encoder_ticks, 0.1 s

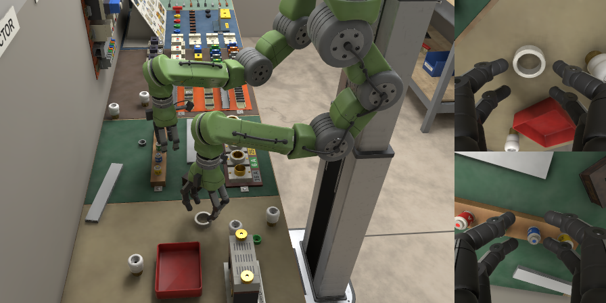R joints -24 -2 46 64 53 -139 -28, 480 -18 84, -1 0 -100, -27 96 0, 32, tips 18 -24 147, 18 24 146, -18 24 146, -18 -24 146. L joints 2 -41 56 90 130 124 95, 376 236 57, 9 11 -99, -78 62 0, 51, tips 18 33 146, 18 -33 147, -18 -33 147, -18 33 147. Torso joints 816. Base. Camera 392 1032 927, -7 -76 -64, -100 8 2
1773,2027,2566,2780,2655,466,1724,32,18,-24,147,18,24,146,-18,24,146,-18,-24,146,2069,1582,2683,3077,3529,3461,3128,51,18,33,146,18,-33,147,-18,-33,147,-18,33,147,816,0,0,2048

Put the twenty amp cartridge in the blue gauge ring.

1769,2062,2542,2765,2638,489,1698,33,18,-24,147,18,24,146,-18,24,146,-18,-25,146,2068,1578,2681,3083,3529,3457,3133,50,18,33,146,18,-34,147,-18,-33,147,-18,33,147,816,0,0,2048
